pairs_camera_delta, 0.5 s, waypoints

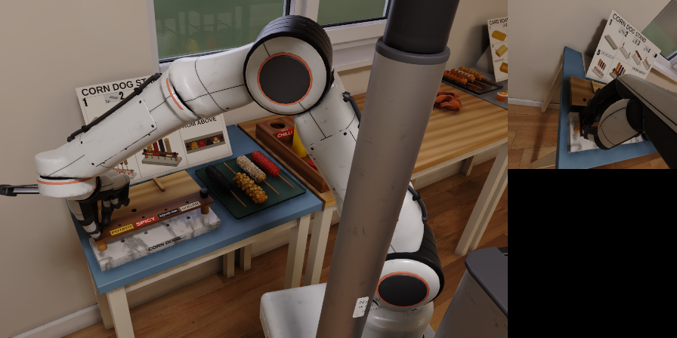R -354 128 938, -7 79 60, -6 -61 79, 18, tips 22 48 176, 35 89 178, 8 87 177, -14 61 79, -32 59 72. Base. Camera 749, 4 -82 -56

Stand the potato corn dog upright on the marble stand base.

position x=+1 y=-10 z=-7 rotation rx=-0.4 ry=+0.2 rz=-0.3 grip=+28 thumb thumb_x=+0 thumb_y=-17 thumb_z=+1 index index_x=-1 index_y=+13 index_z=+0 middle middle_x=+1 middle_y=+15 middle_z=+1 ring ring_x=+0 ring_y=-3 ring_z=+10 little little_x=+1 little_y=-3 little_z=+9 | base forward=+0 left=+0 turn_left=+0.0
